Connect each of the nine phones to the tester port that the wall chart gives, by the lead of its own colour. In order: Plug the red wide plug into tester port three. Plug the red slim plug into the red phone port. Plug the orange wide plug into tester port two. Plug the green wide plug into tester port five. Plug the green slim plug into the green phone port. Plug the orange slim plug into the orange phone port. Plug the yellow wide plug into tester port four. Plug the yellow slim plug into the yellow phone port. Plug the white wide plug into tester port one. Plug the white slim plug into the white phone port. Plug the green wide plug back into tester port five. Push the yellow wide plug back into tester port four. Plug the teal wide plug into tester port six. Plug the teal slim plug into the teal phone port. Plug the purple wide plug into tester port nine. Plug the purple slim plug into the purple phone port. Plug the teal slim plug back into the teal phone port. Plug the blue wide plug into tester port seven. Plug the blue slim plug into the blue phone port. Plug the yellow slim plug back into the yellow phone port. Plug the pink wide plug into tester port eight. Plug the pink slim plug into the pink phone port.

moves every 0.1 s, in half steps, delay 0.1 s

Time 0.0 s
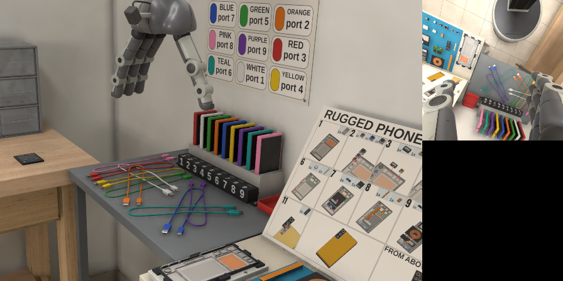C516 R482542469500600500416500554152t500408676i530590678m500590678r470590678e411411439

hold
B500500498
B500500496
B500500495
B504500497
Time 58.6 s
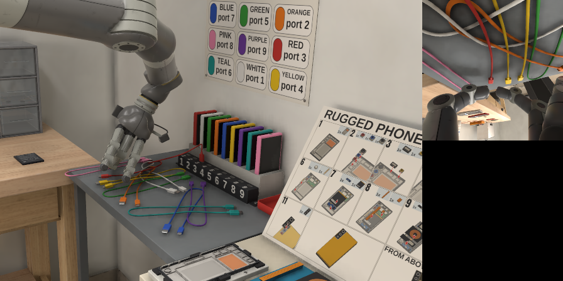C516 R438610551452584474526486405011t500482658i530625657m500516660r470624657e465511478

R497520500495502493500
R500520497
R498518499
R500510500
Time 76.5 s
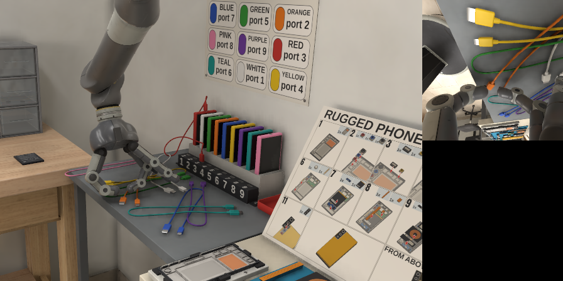C516 R455613514523593471590491542016t500479658i530625657m500519660r470623659e471487464

R500510500
hold
hold
hold
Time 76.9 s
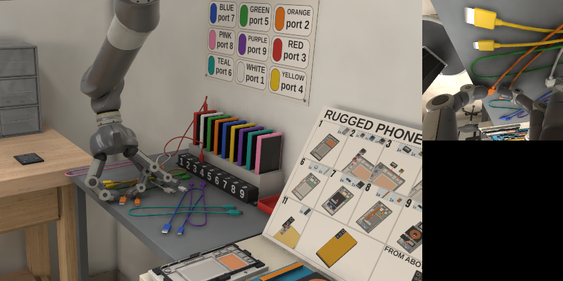C516 R454615514522593471591491542016t500479658i530625657m500519660r470623659e471488465

Rt500504500m500495500r500502498
Rt500505500
Rt500505500m500495500
Rt500500499m500499499
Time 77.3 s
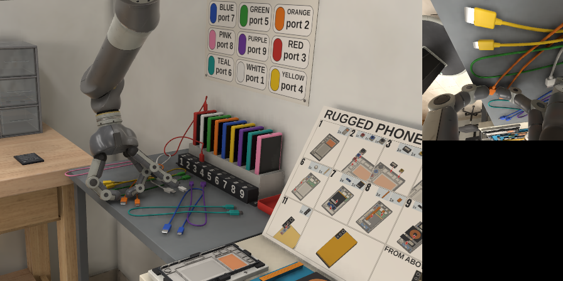C516 R454615514522593471591491542010t500482658i530625657m500516661r470622660e471488465

Rt500502497i500498501m500493495r500501499
Rt500506495i500495505m500487492r500498502
Rt500510494i500493506m500483490r500494505
Ri500492506m500484491r500492506
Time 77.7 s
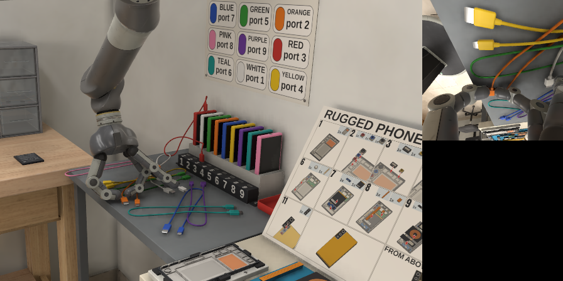C516 R455615514523593471591491542008t500482657i530622659m500514659r470620661e471488465

Rt500511494i500492506m500483491r500491506
Ri500492506r500493505
R500500500i500492506r500492505
R498490499r500492505
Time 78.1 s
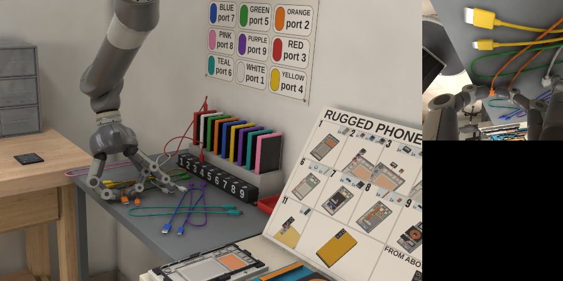C516 R455615514523593472590490542007t500482658i530618662m500513660r470610668e471488465

R498478499e501488493
R501472498i500492505r500495503e500484494
R498476499i500492505r500496502e500482494
R499486502t500512493i500492505e500490497
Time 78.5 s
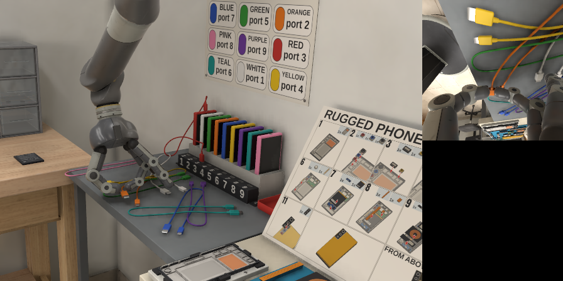C516 R455610514523593471590491542007t500482658i530610668m500513660r470602673e471485464

Ri500492505r500498501e500498500
R501498498497500500500i500492505r500497501
hold
R500500500
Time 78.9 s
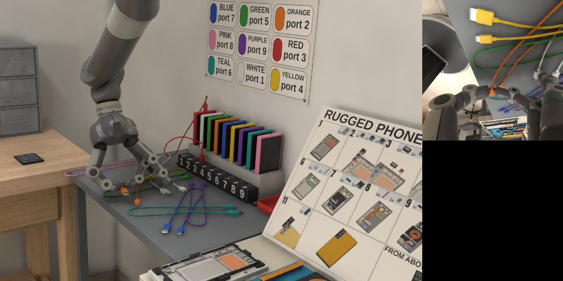C516 R455609514522593470590491542007t500483658i530600674m500513660r470598675e471484464

R500498500502502501500i500499500r500497501
R500480500507506504500
R503462503513512503500
R509458508519518506500i500498501e511474444
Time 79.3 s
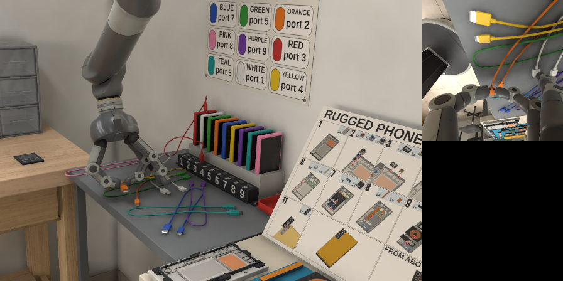C516 R455606514520594473592491538007t500483658i530598675m500513660r470595676e472482462

R514462517523522507500e514486435
R519470524525524505500
R521478528526524504500
R521480531527524505500
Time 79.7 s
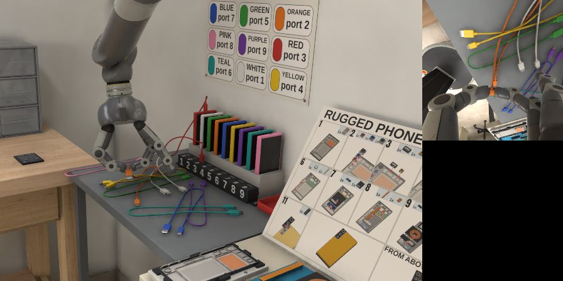C516 R458598519513598487597490520007t500483658i530596676m500513660r470595676e474478449

R521480531527524505500
R522482530526524504500e507510448
R519484530527522502500e506516453
R519484533527522499500e504512461
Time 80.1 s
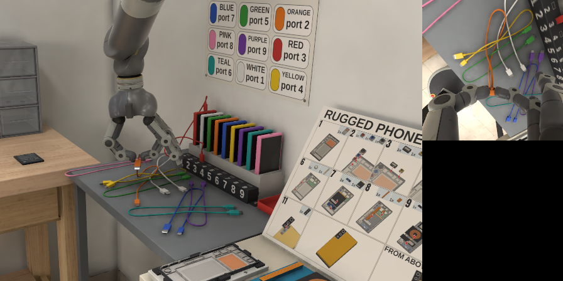C516 R462594526509599505600491500007t500483658i530596676m500513660r470595676e475478439

R518486531527524497500e503510466
R518488531528524495500
R519488533526524494500
R519488533526522494500
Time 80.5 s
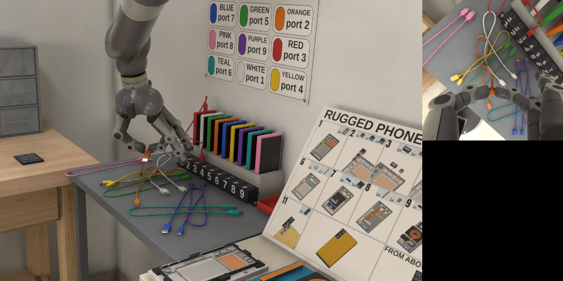C516 R467591534515596523597490480007t500483658i530596676m500513660r470595676e476481432

R519492533526522494500e504528477
R519492533525524492500e505536485
R520492535525524490500
R520494535525524487500
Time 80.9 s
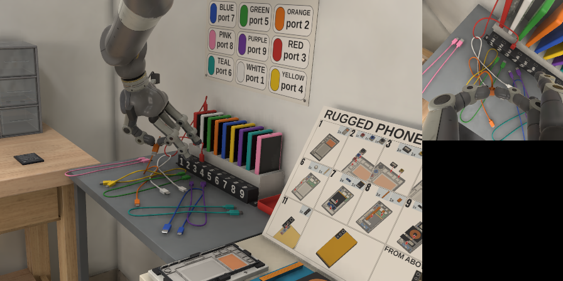C516 R472589542525590537591491461007t500483658i530596676m500513660r470595676e477486429

R518496534523524485500
R517496536523522485500e502556513
R518498537524522484500
R520498535523524483500
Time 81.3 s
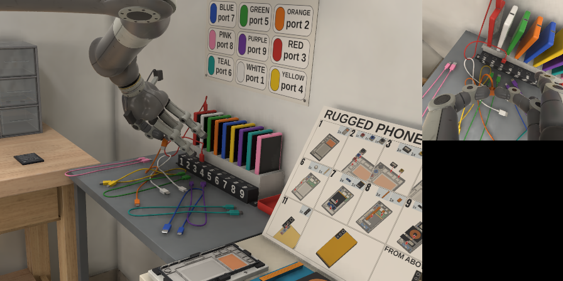C516 R476588550541579546582491443007t500483658i530596676m500513660r470595676e477495431

R518500537521524481500
R517502538520524480500e492570543
R520504538518524479500
R518506537517524477500
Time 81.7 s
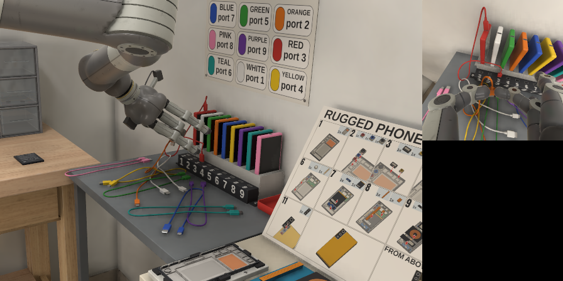C516 R481587558559565548569491428007t500483658i530596676m500513660r470595676e477508438

R518506537517524477500
R517506533515522479500
R516508527513518482500
R520512525508512488500
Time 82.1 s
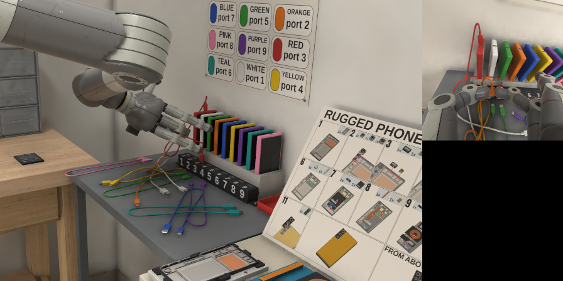C516 R486588566575549543554491416007t500483658i530596676m500513660r470595676e473521449

R523514525
R526514522501502498500t500512493m500482489
R525514517
R515510510
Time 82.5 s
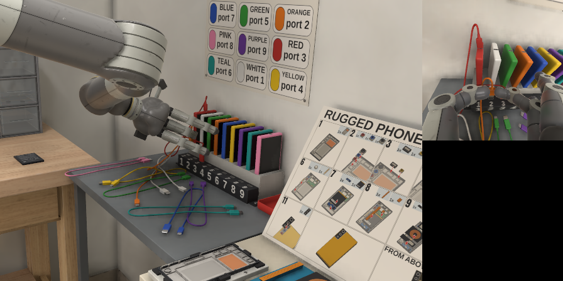C516 R492591571579545541550491414007t500483658i530596676m500513660r470595676e470524456

hold
hold
hold
R500510497501498496500
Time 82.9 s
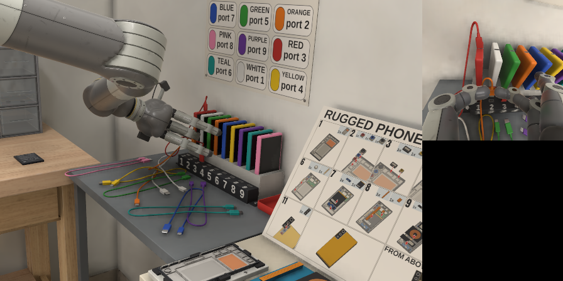C516 R493592572579545541550491414007t500483658i530596676m500513660r470595676e470524457

R500518494501498493500
R500522494501498493500
R500520497501498493500e494518500
R498520499500498494500e493518502
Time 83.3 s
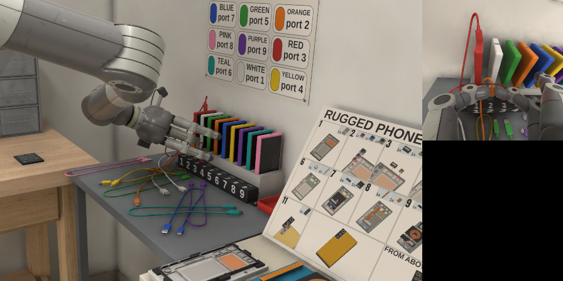C516 R493596571580541543551489415007t500483658i530596676m500513660r470595676e470526457

R498518499
R500510500500500497500
hold
hold
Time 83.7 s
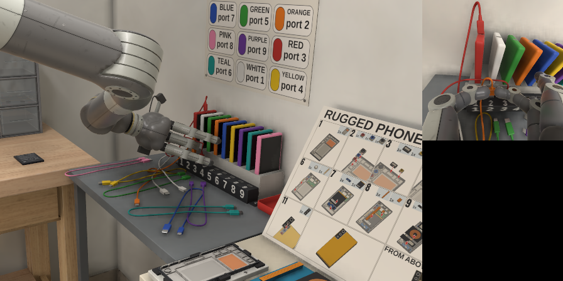C516 R493599571581539543551488415007t500483658i530596676m500513660r470595676e468529458

hold
R500502500
R501506498
R501506498
R502506501
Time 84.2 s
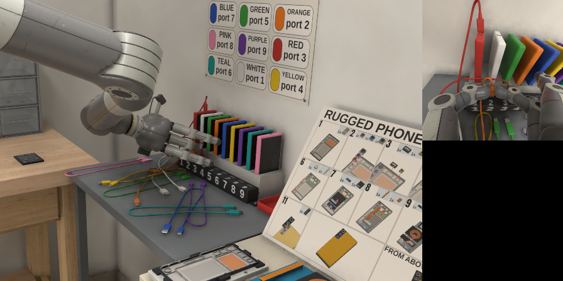C516 R493599571581539543551488415007t500483658i530596676m500513660r470595676e468529458

R502506501e501492508
R502504501e502488510
Re501492508
hold
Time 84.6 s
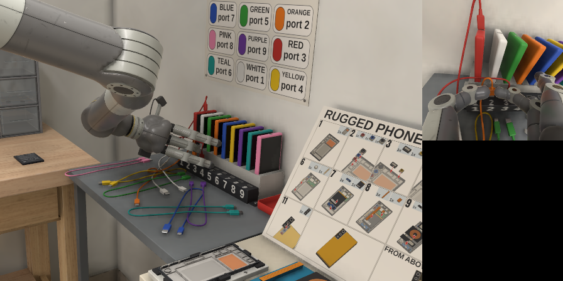C516 R493600571581539543551488415007t500483658i530596676m500513660r470595676e468528459

R500502500
R500502500
hold
Rt500513492m500480488
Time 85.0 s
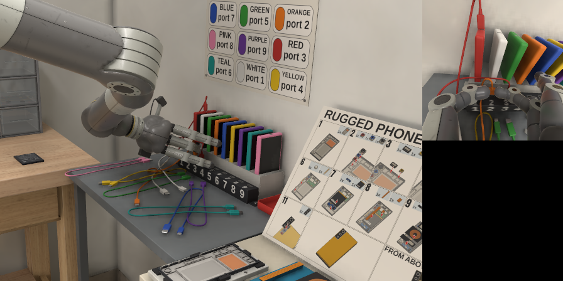C516 R493601571581539543551488415007t500483658i530596676m500513660r470595676e468527460

Rt500516490m500476484
R500502500m500475484
R500506500t500517490
R500508500
R500510500
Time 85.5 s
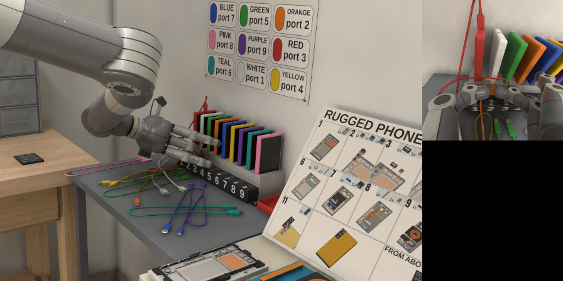C516 R493601571581539543551488415007t500483658i530596676m500513660r470595676e468528460

R500514500
R500516500
R500518500
R502520501
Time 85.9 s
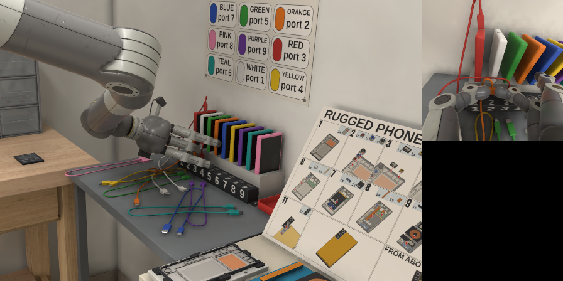C516 R493601571582538543551488415007t500483658i530596676m500514660r470595676e468528460

R503518500
hold
hold
R502510501
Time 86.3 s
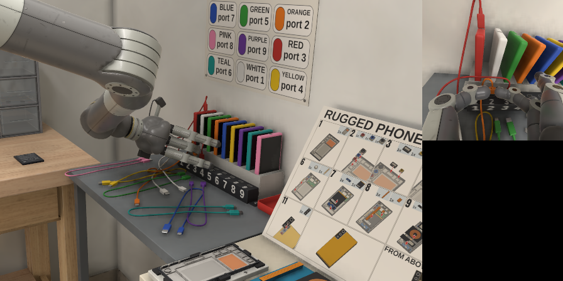C516 R493601571582538543551488415007t500483658i530596676m500514660r470595676e468528460

R502502501
R502498501
R502494501
R502490501
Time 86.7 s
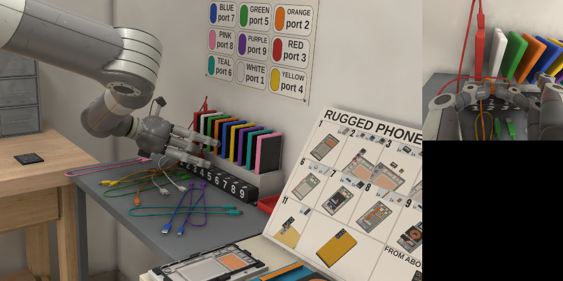C516 R493601571581539543551488415007t500483659i530596676m500514660r470595676e468528460

R500492500
R500496500
hold
hold
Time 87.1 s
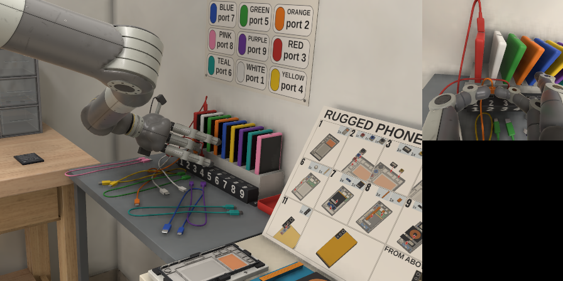C516 R493599571581539543551488415007t500483659i530596676m500514660r470595676e469527460

hold
R500498500498498506500
R498498499494498510500
R498496499492498512500
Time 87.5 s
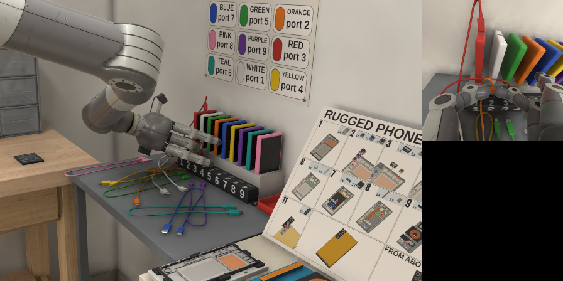C516 R493599571580542543552488415007t500483659i530596676m500514660r470595676e469526459

R497496500491496513500
R500498500491496513500
R500498500492498509500
R502500501496498505500
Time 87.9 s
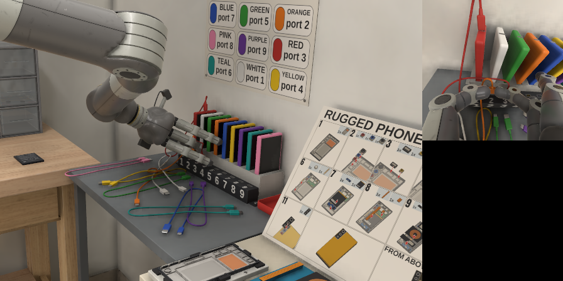C516 R492599571575552541555488417007t500483659i530597676m500514660r470595676e471521458

hold
hold
R504504501
R506508502
R506508502
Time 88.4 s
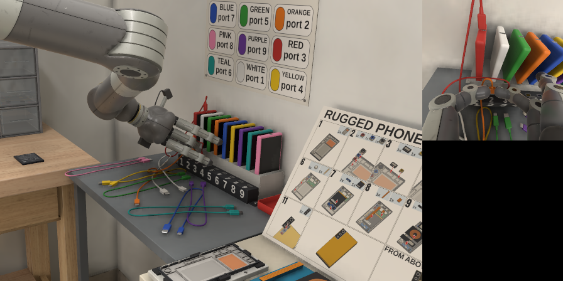C516 R492599571574553541555487417007t500483659i530598675m500514660r470595676e471520459

R507508501
R509508502
R507508504
hold
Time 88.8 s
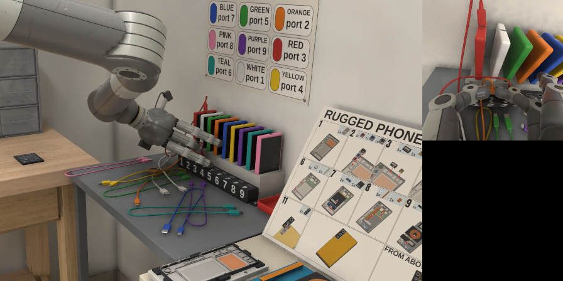C516 R493600571575553540554487417007t500483659i530600674m500514660r470595676e470521459

hold
hold
R507506501
hold
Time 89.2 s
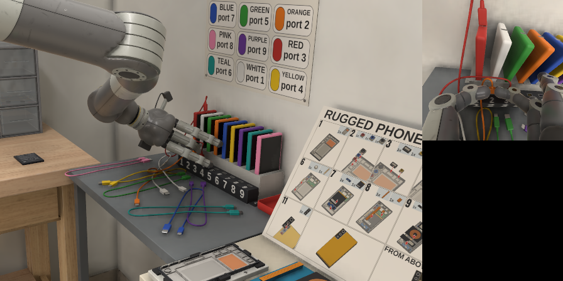C516 R493601571575552540554486417007t500483659i530601674m500514660r470595676e470521460

R506508500
R506510500
R507512501
R507514501
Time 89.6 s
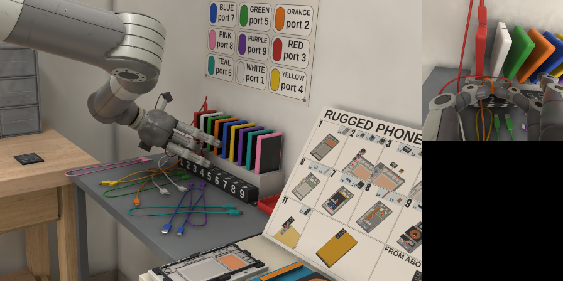C516 R493601571575552540554486417007t500483659i530601674m500513660r470595676e470521460

R506516500
R507518501
R507518501
hold
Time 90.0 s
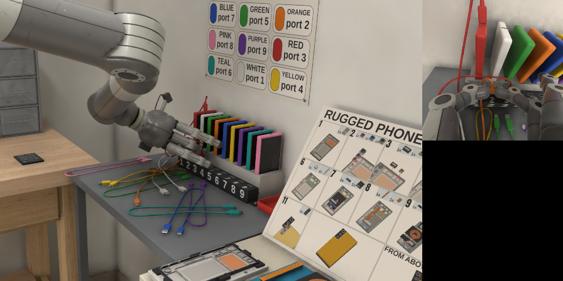C516 R493601571575552541554486417007t500483659i530601674m500514660r470595676e470522460

hold
R507520501
R507522501
R507522501
Rt500517489i500496502m500474483
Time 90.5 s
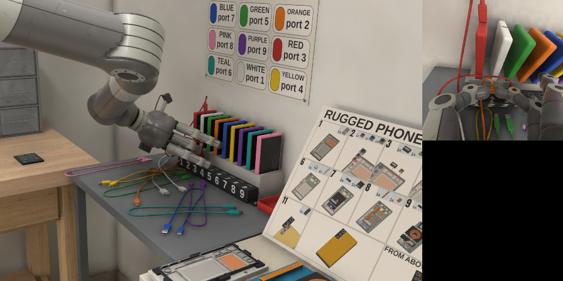C516 R493602571575552541554486417007t500483659i530601674m500514660r470595676e470522460

R507522501
hold
hold
R504518501i500497502
R502514501t500513492i500503498m500480488r500508496
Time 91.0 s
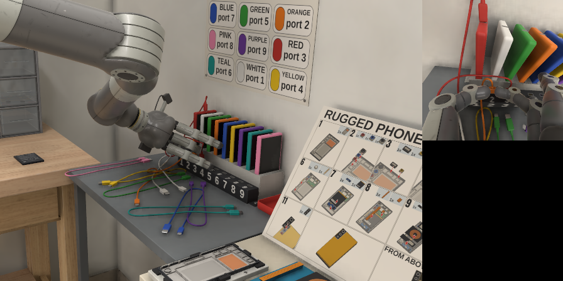C516 R493602571575551541554486417007t500483659i530601673m500514661r470595676e470522460

Rt500504496i500511493m500492495r500520489
Rt500499499i500521485m500502499r500522487
Rt500498499i500520486m500503499r500516489
R503506500t500498500i500513490m500503500r500513490
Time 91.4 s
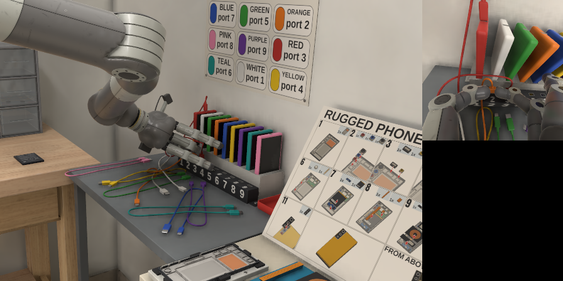C516 R493603571575553541555487417008t500483658i530611667m500514660r470612667e470522460

R501492498t500498500
R500484500503500500500t500498500
R502482501504500498500i500502498e502502491
R503484503504500498500t500500501m500499500
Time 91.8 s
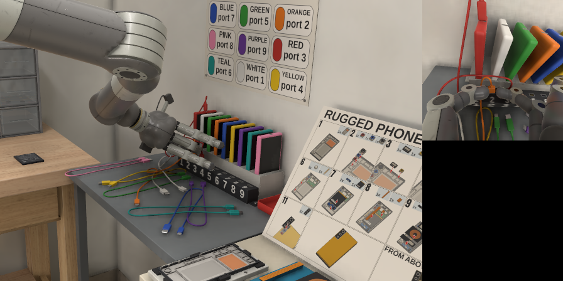C516 R493602571574553542555488417012t500481657i530622659m500517660r470625657e470521459

R507492501508502497500
R513496503512502495500t500501500
R512500505511502494500
R510500503511502494500
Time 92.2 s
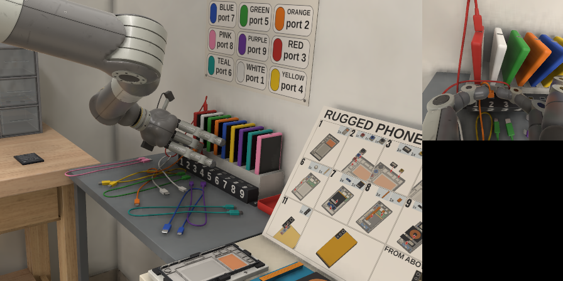C516 R495599572576548544554492416012t500481658i530622659m500516660r470624657e471522458

R506500502
Rm500501500
hold
Rm500501501
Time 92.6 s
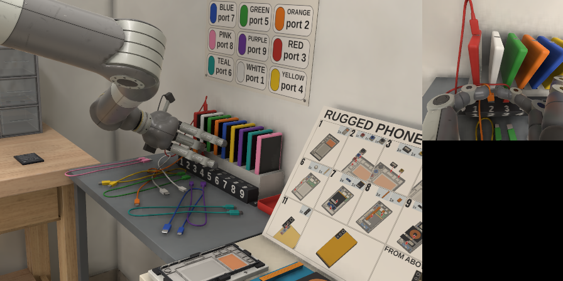C516 R496599573577544546553494416011t500481658i530622659m500516660r470624657e470524457

hold
Rt500500501m500500501
hold
R505500504
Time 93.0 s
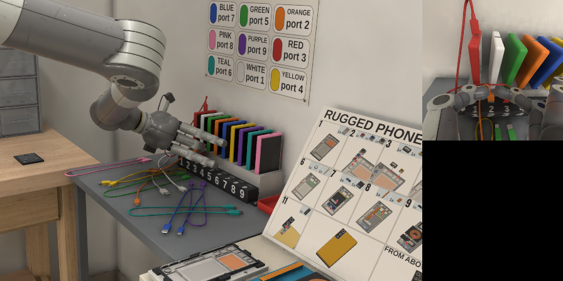C516 R496599573577544546553494416012t500481657i530622659m500517660r470624657e470524457

R508500507
R508500507
Rt500499501
Rm500499499
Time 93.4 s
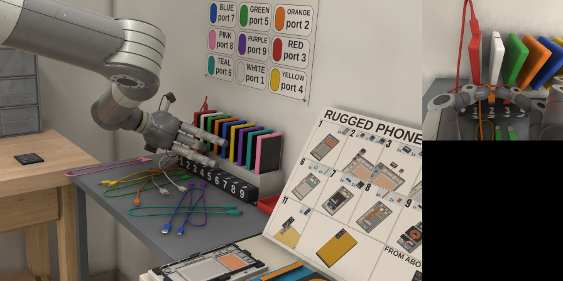C516 R497599573577544546553494416011t500482657i530622659m500517661r470624657e470524458

hold
Rt500501501m500497499
Rt500503499i500502498m500494497r500499500
Rt500508496i500498501m500486493r500496503
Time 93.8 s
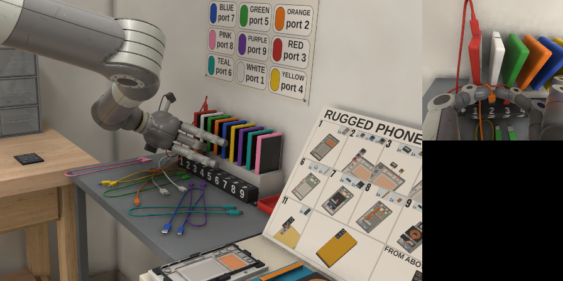C516 R497599573577544546553494416010t500482657i530622659m500516660r470624657e470524458

Rt500512493i500494505m500480488r500493506
Rt500510495i500493506m500484492r500493506
Rt500507497i500489508m500490496r500491507
R502502504t500504499i500489508m500495499r500490507
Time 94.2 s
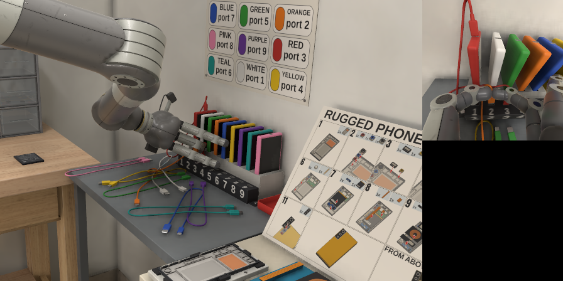C516 R497599573578544545553494415000t500487655i530617663m500507656r470615665e470524458

R502506504t500502500i500491506m500500501
R502508504t500502500m500500501r500499501
R500512503t500501500i500495504m500500501r500504497
R500516503t500501500i500498501m500501501r500507495
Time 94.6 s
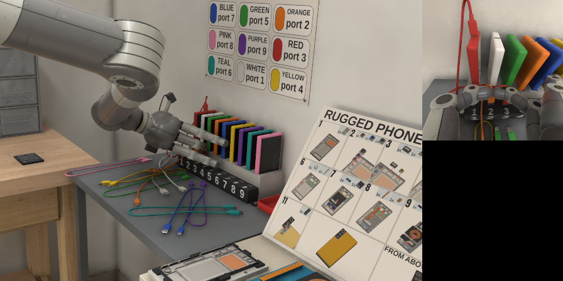C516 R497599573578543545552494415000t500487657i530615665m500509658r470606671e470524458

R499518502i500501499r500508494
R497518500t500501501i500502498m500501501r500510493
R497520497t500500501i500504497r500509493
R497522497i500505496r500509493
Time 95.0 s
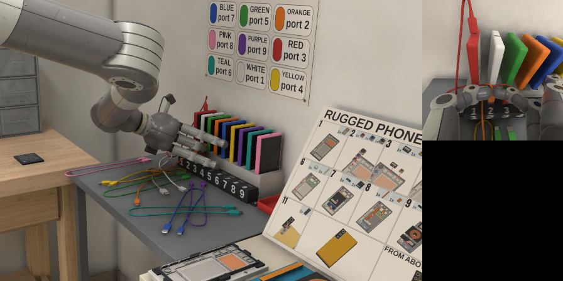C516 R497600573579543545552494415000t500487657i530615665m500510659r470611668e469525458

R498524496i500506495m500501501r500507494
R498526496r500507494
R498528496i500505496
Rr500506495
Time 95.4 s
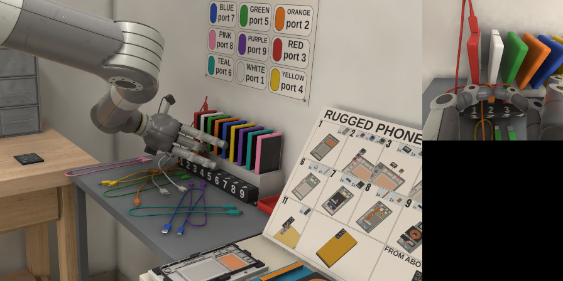C516 R497600573578543546553494415000t500486657i530618663m500510658r470616664e470525458

Ri500504496
hold
Rr500503497
hold
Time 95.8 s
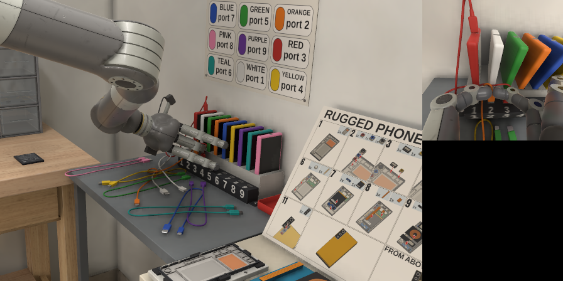C516 R497600573578543546553494415000t500486657i530619662m500510658r470621661e470525458

R497528495
R497528492i500505495
R495530490
hold
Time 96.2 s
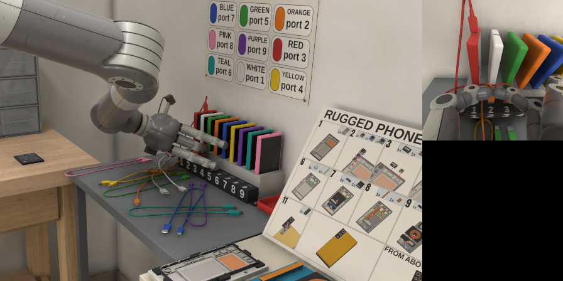C516 R497600573578543546553494415000t500486657i530617663m500510658r470619662e470525458

hold
hold
R501520496
R501522496
hold
